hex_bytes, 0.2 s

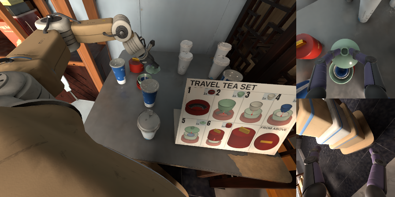R 312 564 -138, -64 75 15, 74 56 37, 126, tips 0 -74 146, 0 74 147. L 30 398 571, 38 78 49, 78 1 -63, 17, tips 0 15 146, 0 -19 146. Base. Camera 1287, 0 78 62, 100 0 0

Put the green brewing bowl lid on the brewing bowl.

8047FC80280080080000080080080080080080075579C78F7DC80A817FC780080080080080D7F9800800800
